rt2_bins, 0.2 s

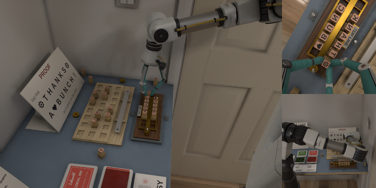R 449 -420 58, 1 10 -99, 92 40 5, 9, tips 0 -18 201, 5 4 200, -6 4 199. Base. Camera 117 277 691, 35 -68 -64, -87 -49 5

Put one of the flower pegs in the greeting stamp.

0 129 130 126 114 133 128 255 128 128 128 128 128 128 128 128 128 128 128 128
